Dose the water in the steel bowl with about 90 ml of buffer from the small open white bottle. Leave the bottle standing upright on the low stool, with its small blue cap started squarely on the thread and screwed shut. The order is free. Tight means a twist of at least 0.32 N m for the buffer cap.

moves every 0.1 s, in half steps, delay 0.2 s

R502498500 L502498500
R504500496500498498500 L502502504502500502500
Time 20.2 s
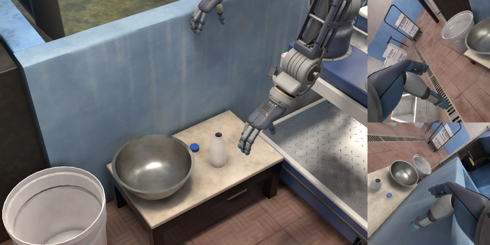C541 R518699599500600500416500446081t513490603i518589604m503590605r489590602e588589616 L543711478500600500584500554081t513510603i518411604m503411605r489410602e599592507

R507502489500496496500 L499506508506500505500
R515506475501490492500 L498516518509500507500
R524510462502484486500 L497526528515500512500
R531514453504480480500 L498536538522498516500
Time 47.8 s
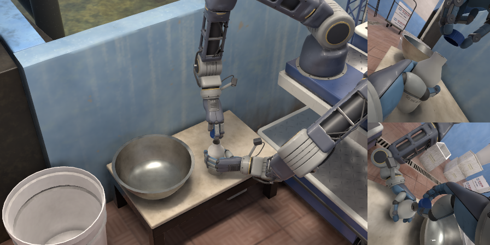C541 R522762541500600500518500402025t513520604i520556605m506560605r492537547e533637562 L518789547439505579579502561022t514481602i517442603m503450605r490444601e574725479

R500498500500408500500
R500498502502408500500
R500498502502430500500
R502498500500466500500
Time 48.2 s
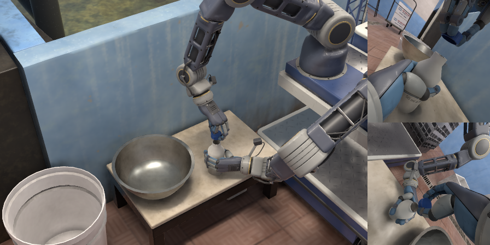C541 R522762541500600499579500439025t513521604i520556605m506560605r492537547e534643549 L518789547439505579579502561022t514481602i518442603m503450605r490444601e574725479

L502500500
hold
R500498500
R500502502
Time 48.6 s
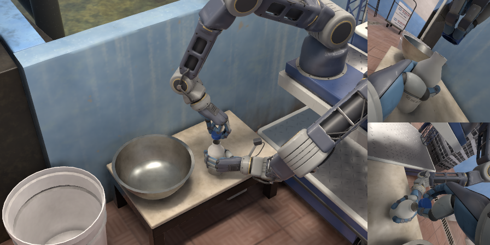C541 R522762541500600500591500459025t513521604i520556605m506560605r492537547e534644547 L518789547439505579579502561022t514481602i518442603m503450605r490444601e574725479

R500510504
R501518506
R501524508 Lm501512495r501503500
R499526508t505534485
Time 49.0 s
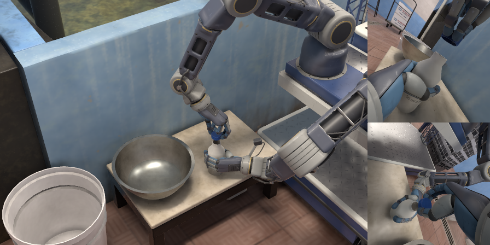C541 R522764541500600500591500459025t513521604i520556605m506560605r492537547e533646547 L518789547439505579579502561022t514481602i518442603m503450605r490444601e574725479

R500522504
R502518502
R502514500
R500512500 Lt502467488r500505499
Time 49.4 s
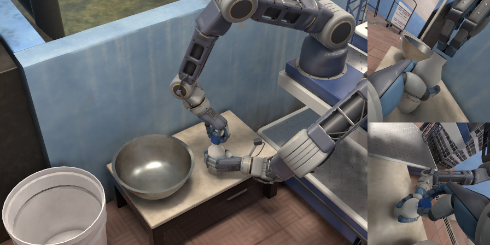C541 R522769543500600500591500459025t514521604i520556605m506560605r492537547e531649547 L518789547439505579579502561022t514480602i518442603m503450605r490443602e574725479

R500510500t503535484i497483494m499481492
R500510500
hold
hold
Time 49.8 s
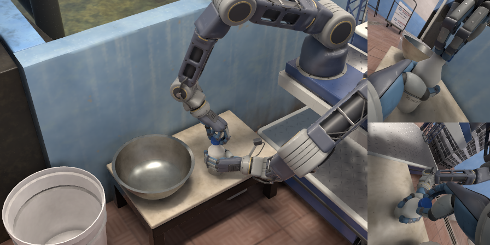C541 R522771543500600499591499459025t515520604i520556604m505559604r492537547e530651547 L518789547439505579579502561022t514480602i518442603m503450605r490443602e574725479

R500500500t502536484i498484495m499483494
R500492500
R502492498
R504494496
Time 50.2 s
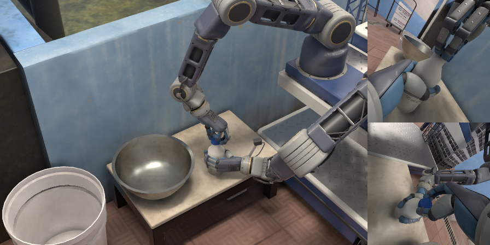C541 R522771543500600499591500459025t515520604i520556604m505559604r492537547e531650547 L518789547439505579579502561022t514481602i518442603m503450605r490443602e574725479

hold
R502496498
Rt500535484m500481492
hold
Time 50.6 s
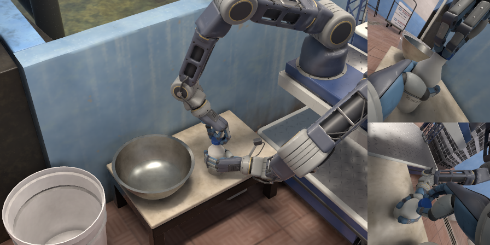C541 R522770542500600500591500459025t515520604i520557605m504559605r492537547e531650547 L518789547439505579579502561022t514481602i518442603m503450605r490443602e574725479

hold
R500502502
R500506502
R502508500t501529489i499487496m502484494
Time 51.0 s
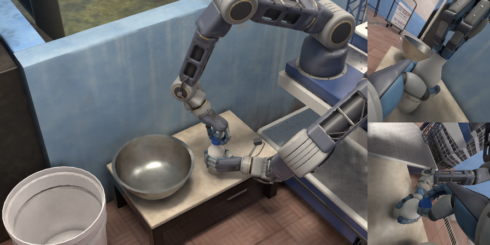C541 R522770542500600500591500459025t513521604i519556605m503559605r492537547e531649547 L518789547439505579579502561022t514481602i518442603m503450605r490443602e574725479

R502508500t500525491i499489497m502486495
R500508500
R500506500
hold
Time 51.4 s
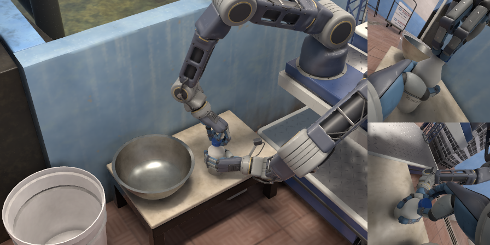C541 R522772542500600500591500459026t512520604i520556605m506560605r492537547e530651547 L518789547439505579579502561022t514481602i518442603m503450605r490443602e574725479

Rt502530489i498487496m499484494
Rt503533487i498485495m499482493
Rt504536484i497484494m499481492
R500500498500508500500
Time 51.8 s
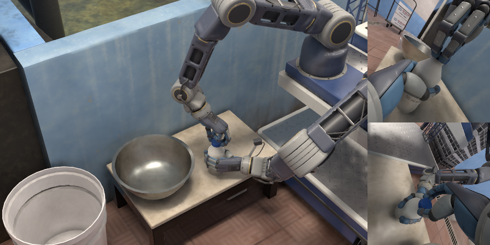C541 R522772542500600500591500459025t512520604i520556605m506560605r492537547e530652547 L518789547439505579579502561022t514480602i518442603m503450605r490443602e574725479

R502500498500544500500
R504500496500584502500
R502502496500604502500
R502502496500604500500
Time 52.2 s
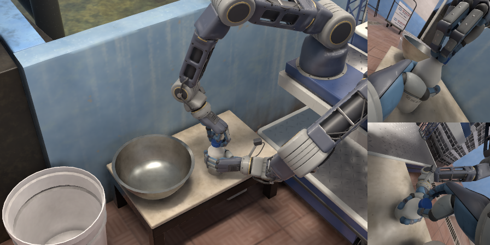C541 R523772542500600500585500447025t512520604i519556605m506560605r492537547e529651549 L518789547439505579579502561022t514480602i518442603m503450605r490443602e574725479

R500502498498594500500e490486575
R500502498498582500500e490490591
R500500498500574500500e492494592
R500500496500570500500
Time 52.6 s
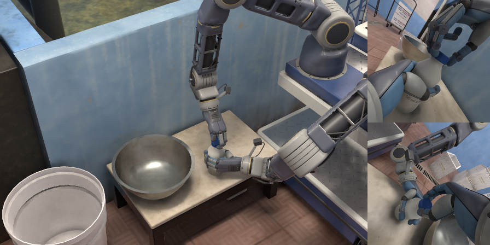C541 R523772541500600500520500402025t512520604i519556605m506559605r492537547e527646569 L518789547439505579579502561022t514480602i518442603m503450605r490443602e574725479

R500502496500570500500
R500502498500570500500
R498502498500578500500 L502500500
R498502498500588502500
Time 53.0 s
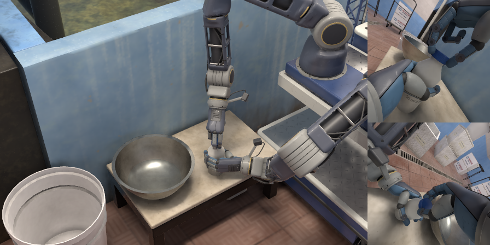C541 R523773541500600500474500403025t512520604i519556604m506559605r492537547e527645574 L518789547439505579579502561022t514480602i518442603m503450605r490443602e574725479

R496502498500596502500
R496502500500604502500
R496502500500606500500t506536484
R496502502500604500500 L502500500
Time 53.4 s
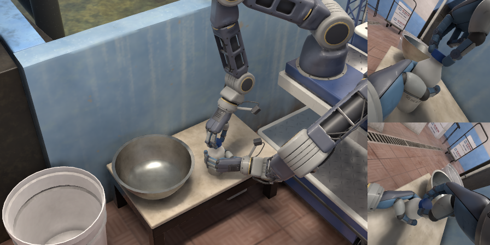C541 R523773540500600500416500446025t511520604i519556604m506559605r492537547e529647558 L518789547439505579579502561022t514480602i518442603m503450605r490443602e573725479

R496502502500602502500
R498502502502602502500
R498502502500602500500e519504458 L502500500t503467488i499517496
R498502502500602500500
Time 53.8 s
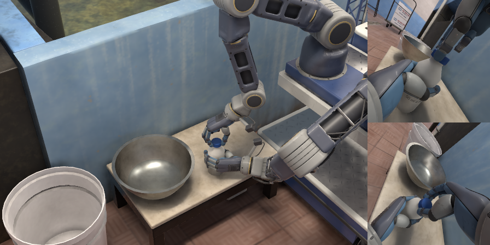C541 R522773540500600499400500510025t513520604i519556605m506559605r492537547e532647547 L518789547439505579579502561022t514480602i518442603m503450605r490443602e573725479

R498502502500604500500e497512492
R498504502500606500500
R500502504500604500500
R500502504500594500500
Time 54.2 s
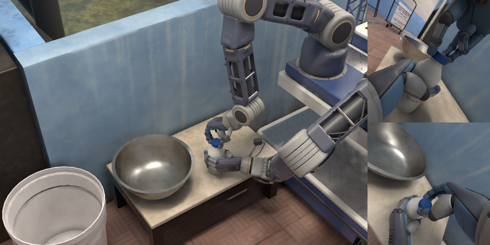C541 R521773541500600500435500576025t513520604i519556605m506559605r492537547e535648541 L518789547439505579579502561022t514480602i517442604m503450605r490443602e574725479

R500502502500584500500
R500500502500574500500
R500500502498562500500
R502500502498550500500
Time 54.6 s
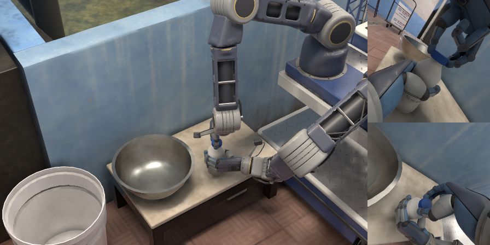C541 R521773541500600500506500600025t512520604i519556605m506560605r492537547e529653548 L518789547439505579579502561022t514480602i517442604m503450605r490444602e574725479

R502500502500536500500
Rt511536484i498485495m498479492
hold
Rt514536484
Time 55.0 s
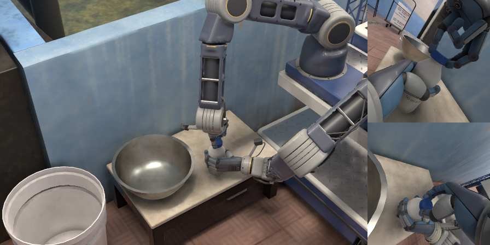C541 R521773542500600500536500593025t507521604i520555604m507561605r492537547e527654551 L518789547439505579579502561022t514480602i517442604m503450604r490444602e574725479

hold
R504500500500508500500
R502500500500518500500t514536483m499479491
R502500500500526502500
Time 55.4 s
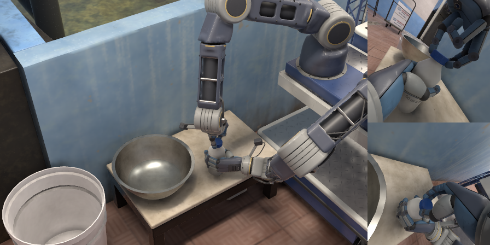C541 R521773542500600500537500593025t508521604i520555604m506561605r492537547e527655552 L518789547439505579579502561022t514480602i517442604m503450604r490444602e574725479

R502500500500528502500
R502500500500528500500
R502500500500530500500t516536483m497478491
R504500500500524500500t509534484m497478491
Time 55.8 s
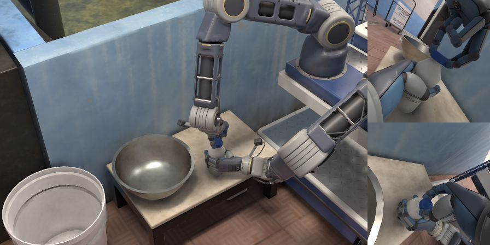C541 R521773542499600500553500585023t511521604i520554604m508561605r492537547e525656555 L518789547439505579579502561022t514480602i517442604m503451604r490444602e574725479

R502500498498512500500t496526487i498489496m498481493
R499498494498504502500t494513494i499489496m498487495
Ri499487496m498488496
Rt496513493i499486495m498487495
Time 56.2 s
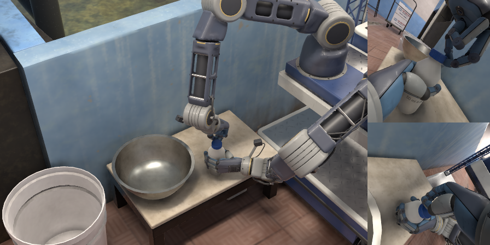C541 R522773543501600500564499577000t522544597i518549603m507549602r492537547e525656557 L518788546439505579579502561021t517480602i516442603m503451604r490445602e574724478

Rt497514491i498485494m499486494 Lt499467488r500504499
R497496492498496502500t497511494i499487495m499488495
R497488492498488502500t494495502i501499499m500501499r500498503
R497482492500480502500t493474507i502514501m500516502r500498506
